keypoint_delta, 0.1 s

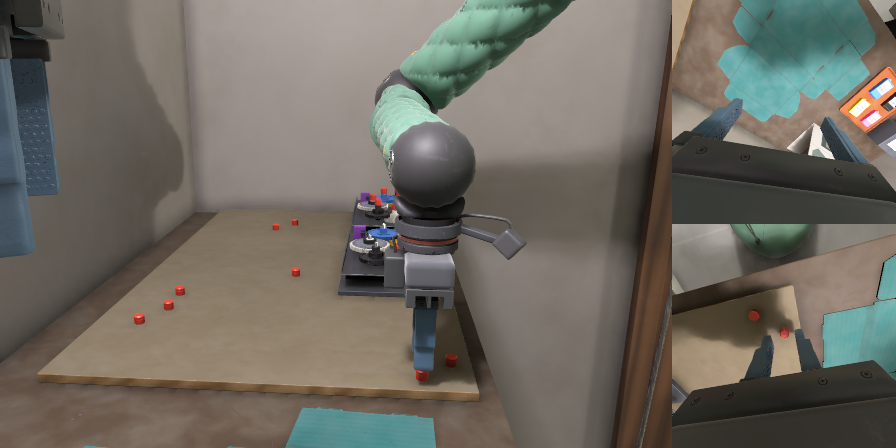R 97 307 595, 0 100 0, -8 0 -100, 31. L -150 60 275, 0 100 0, 34 0 -94, 110. Base. Camera 1153, 0 26 97, 100 0 0

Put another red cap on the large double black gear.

R500516499 L500500500500499500500500500 B500500500
